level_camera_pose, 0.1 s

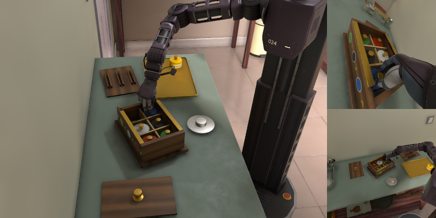R -48 831 1056, 2 100 0, -39 0 -92, 14, tips 13 26 104, 20 52 106, 5 52 106, -9 34 54, -18 33 49. Base. Camera 914, 0 62 78, 100 -1 0
R488708514502600500461500408014t500500500i500500500m500500500r500500500l500500500 B500500500

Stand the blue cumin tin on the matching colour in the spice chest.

R488710514502600499461500408011t500501500i499500500m500499499
